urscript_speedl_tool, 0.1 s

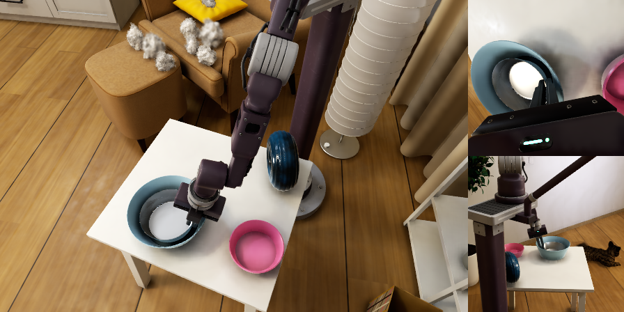R -114 774 370, -25 97 7, 94 26 -24, 5. Camera 818, 0 80 60, 100 1 0

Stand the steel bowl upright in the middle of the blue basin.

speedl(in_tool([0.000, -0.004, 0.001, -0.05, 0.00, 0.00]), a=5)
rq_move(209)
